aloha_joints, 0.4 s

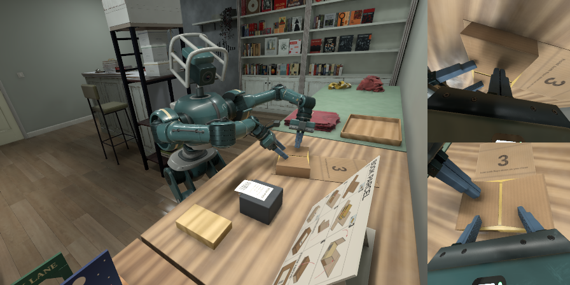R joints 98 -10 -100 107 -134 70 -90, 354 213 64, 55 47 -69, 65 -76 0, 80. L joints 120 84 -117 119 -67 72 -30, 377 291 75, 9 -43 -90, 88 45 -13, 1. Torso joints 261. Base. Camera 841 -585 546, -71 56 -42, 65 76 -8
[2.091, 1.458, -2.039, 2.071, -1.171, 1.258, -0.517, 0.01, 1.712, -0.179, -1.751, 1.864, -2.333, 1.229, -1.570, 0.72, 0.261, 0.000, 0.000, 0.000]

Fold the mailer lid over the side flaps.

[2.114, 1.275, -2.075, 1.861, -1.222, 1.259, -0.576, 0.00, 1.689, -0.185, -1.764, 1.843, -2.323, 1.232, -1.595, 0.73, 0.262, 0.000, 0.000, 0.000]
